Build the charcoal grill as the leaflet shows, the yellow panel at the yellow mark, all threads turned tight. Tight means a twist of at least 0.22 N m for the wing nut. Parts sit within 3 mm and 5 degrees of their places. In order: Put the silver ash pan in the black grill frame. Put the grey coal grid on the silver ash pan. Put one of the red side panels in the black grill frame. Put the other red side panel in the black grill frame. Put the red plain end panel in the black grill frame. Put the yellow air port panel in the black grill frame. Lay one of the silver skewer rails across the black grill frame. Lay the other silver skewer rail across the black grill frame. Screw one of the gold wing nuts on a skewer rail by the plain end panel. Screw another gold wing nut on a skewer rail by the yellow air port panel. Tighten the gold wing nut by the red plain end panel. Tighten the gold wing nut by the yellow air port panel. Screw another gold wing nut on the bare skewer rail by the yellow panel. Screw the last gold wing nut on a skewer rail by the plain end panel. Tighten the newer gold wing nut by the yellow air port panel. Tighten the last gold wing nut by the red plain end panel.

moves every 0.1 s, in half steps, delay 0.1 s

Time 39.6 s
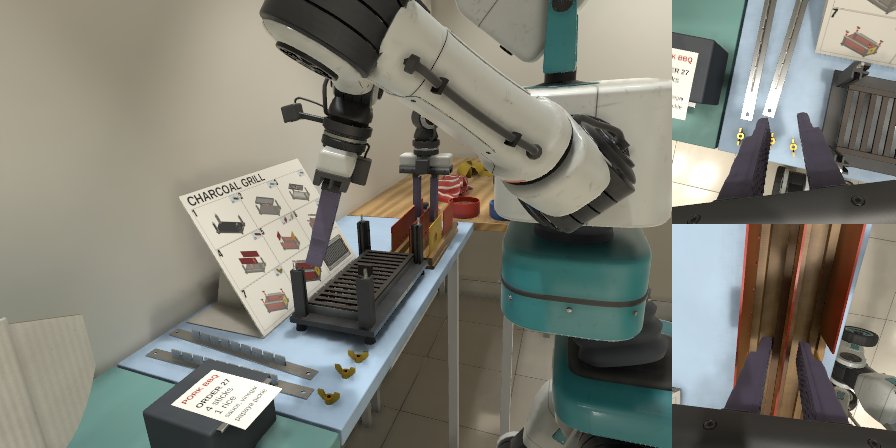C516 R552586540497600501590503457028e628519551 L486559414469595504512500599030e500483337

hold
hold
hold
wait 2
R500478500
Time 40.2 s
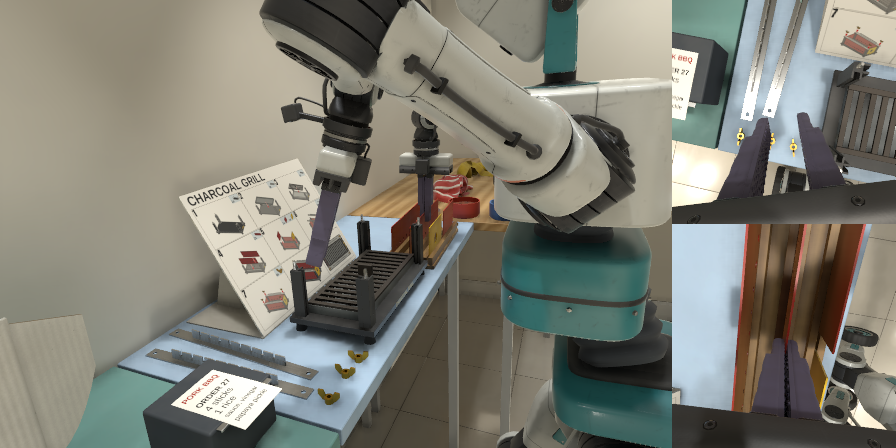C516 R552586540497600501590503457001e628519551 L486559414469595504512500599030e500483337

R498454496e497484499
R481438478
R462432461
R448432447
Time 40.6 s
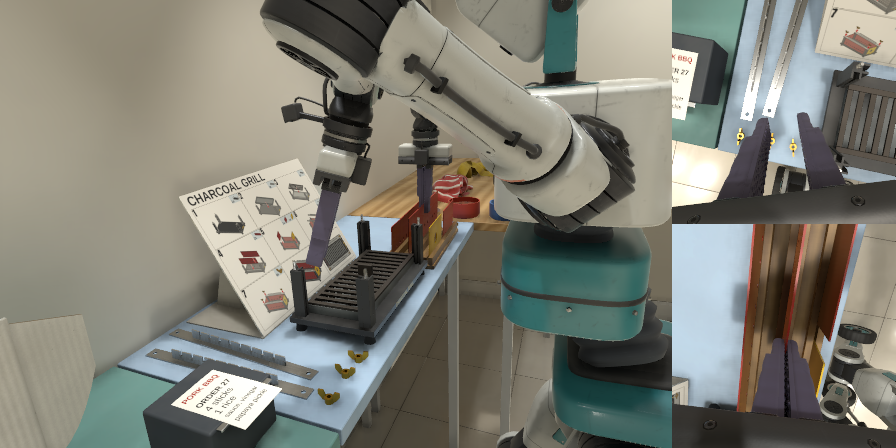C516 R551578538497600501590503457001e626516552 L486559414469595503512500599030e500483337

R441432440499500498500
R437436432e416446491
R437444428e419446483
R439454423501502502500e418454477
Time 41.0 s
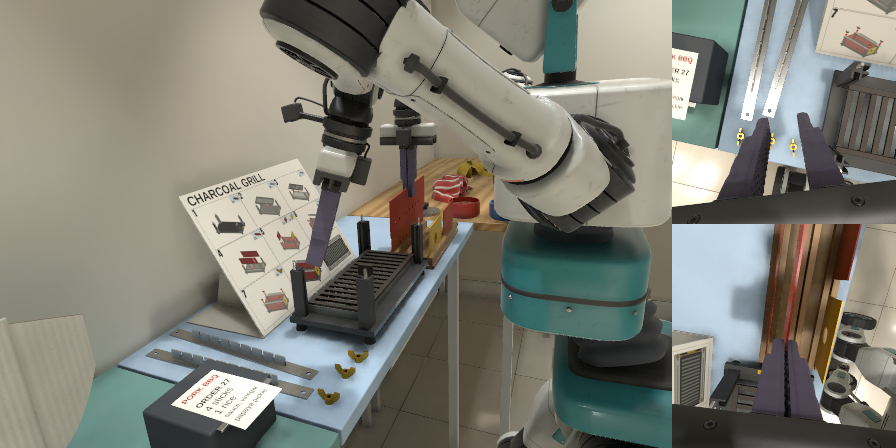C516 R538564525498600501590502457001e609506551 L486559414469595503512500599030e500483337

R439464418500502500500e416460471
R439476414e415464465
R440488411e417470460
R443496407498500501500e417476455
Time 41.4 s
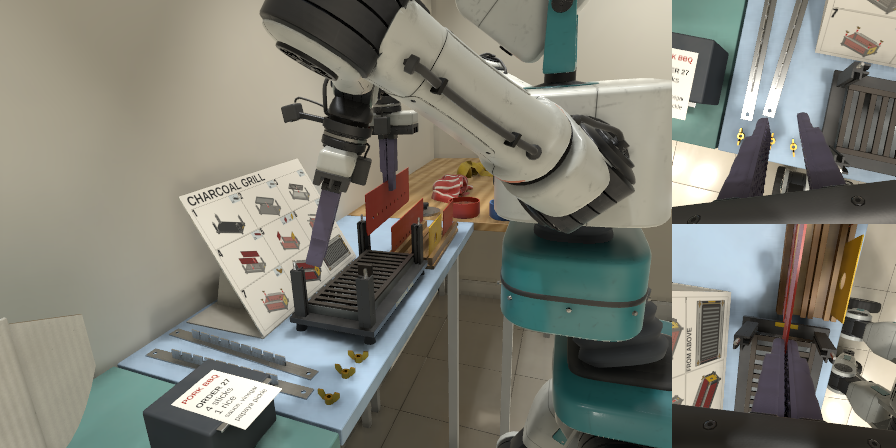C516 R524556507499600501590502456001e590496544 L486559414469595503512500599030e500483337

R443496407e419480450
R443498407498500501500e420484443
R440498411e424488437
R427498430500500500500e426496433
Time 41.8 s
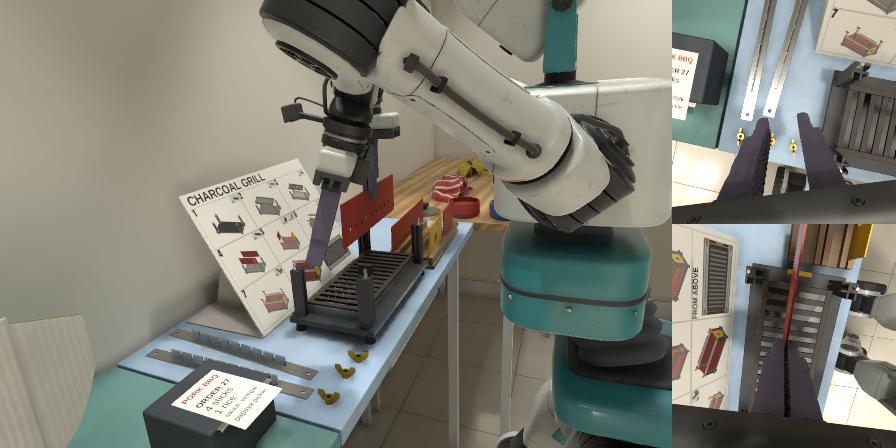C516 R512555486499600501590501456001e571491533 L486559414469595503512500599030e500483337

R418498453e432504435
R426498484498500501500e454510453
R445498510e475510474
R472496515
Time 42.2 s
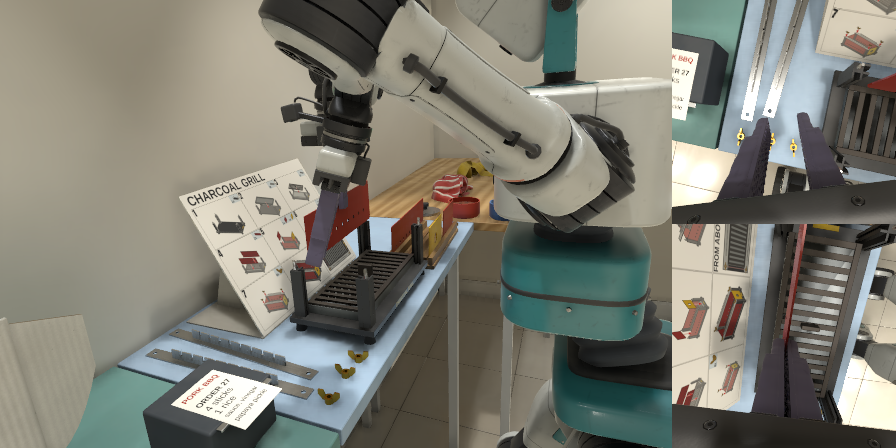C516 R495556475500600500590500456001e556492519 L486559413469595503512500599030e500483337

R491496509
hold
R501498502
hold
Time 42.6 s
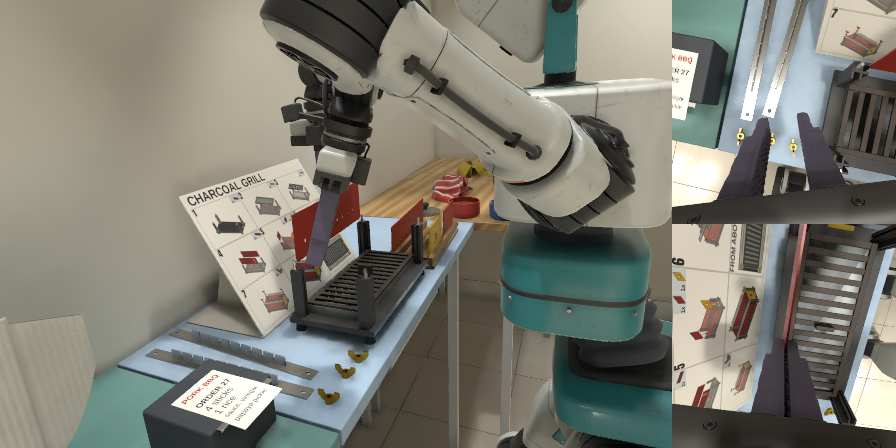C516 R492555477500600500590500456001e555493517 L486559414469595504512500599030e500484337

hold
R500508500
R500518500
R501522502
R502522499
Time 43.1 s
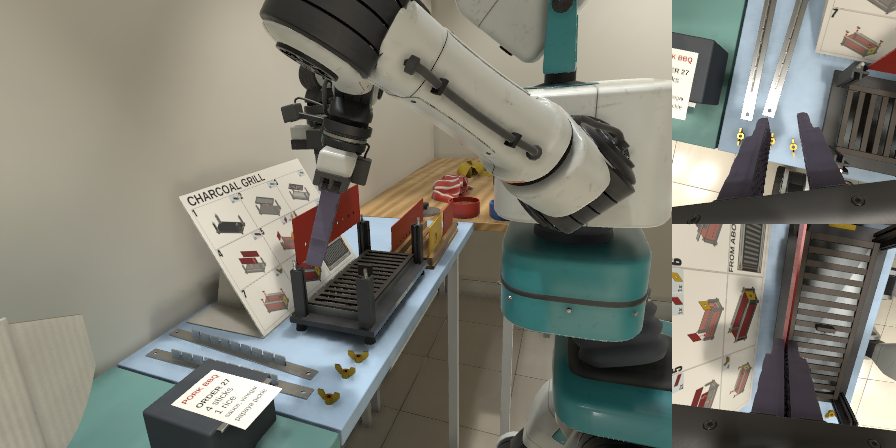C516 R491558477500600500590500456001e555494518 L486559414469595504512500599030e500484337

R502532499
R500544500
R500554500
R500558500
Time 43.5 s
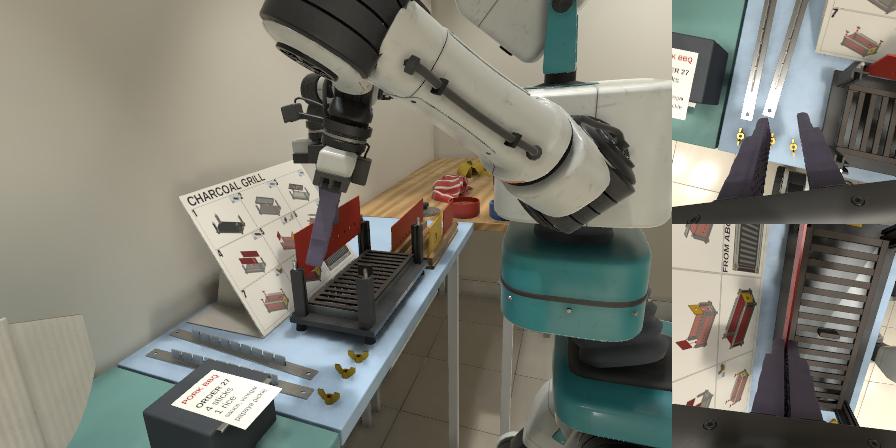C516 R492566477500600500590500456002e554497519 L486559414469595504512500599030e500484337

R500552500
R500544500
R500532500
R502522499
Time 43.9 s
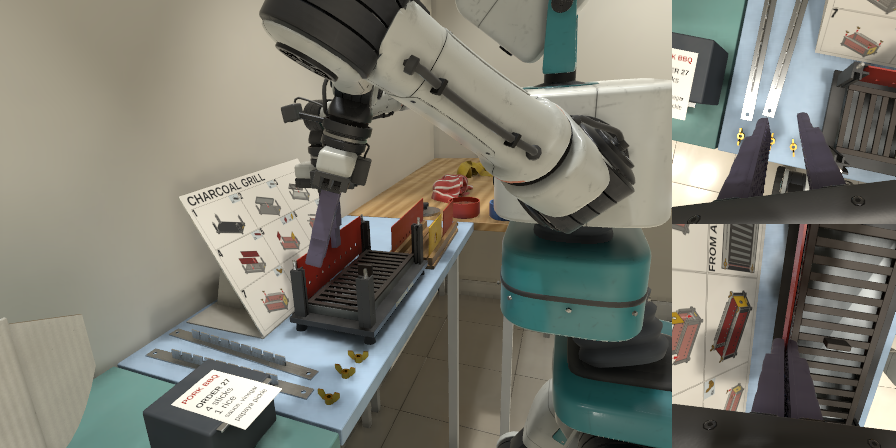C516 R492578477500600500590500456001e553503521 L486559414469595504512500599030e500484337

R502510499
hold
R500500500
hold
R500502500500502500524
hold
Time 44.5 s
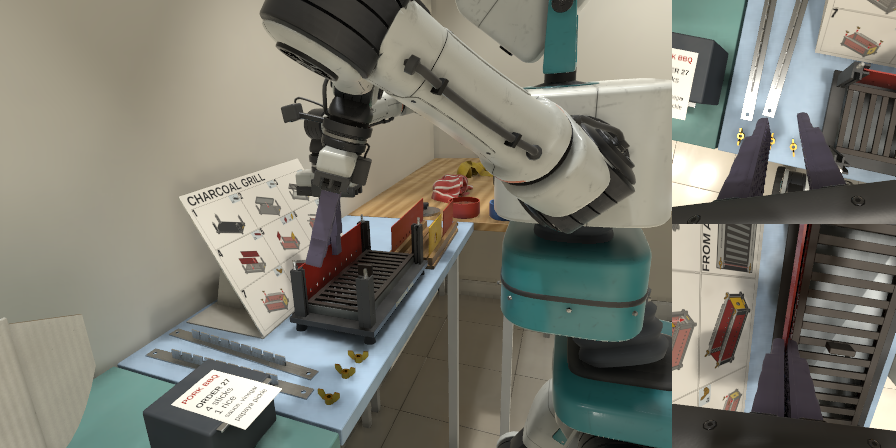C516 R492581477500600500590500456001e552504521 L486559414469595504512500599030e500484337

hold
hold
hold
hold
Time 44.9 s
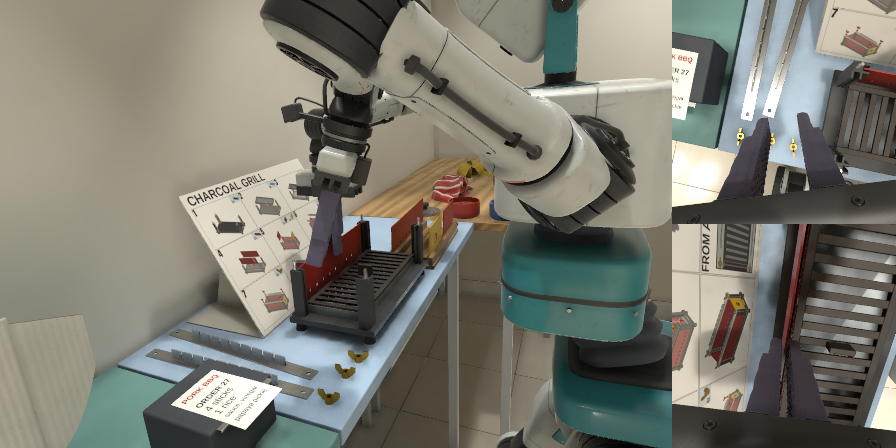C516 R492581477500600500589500455018e552505521 L486559414469595504512500599030e500484337

hold
hold
hold
hold
